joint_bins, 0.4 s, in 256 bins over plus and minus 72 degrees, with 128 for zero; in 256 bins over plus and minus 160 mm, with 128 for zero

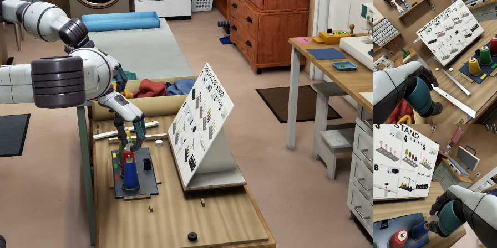R joints 131 38 -111 127 63 -98 130, 621 -124 182, 0 0 -100, 74 -67 0, 17, tips 21 38 153, 34 73 154, 9 77 154. L joints 141 85 -120 135 61 -56 47, 569 329 190, 1 0 -100, -98 21 -1, 46, tips 21 -25 153, 34 -91 155, 9 -91 155. Torso joints 440. Base. Camera 563 -1747 971, 13 90 -41, 99 -15 -2

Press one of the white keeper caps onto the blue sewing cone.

128 129 128 130 126 129 127 5 128 128 128 128 128 128 128 128 128 128 128 128 128 128 128 128 98 128 128 128 128 128 128 128 128 128 128 128 128 128
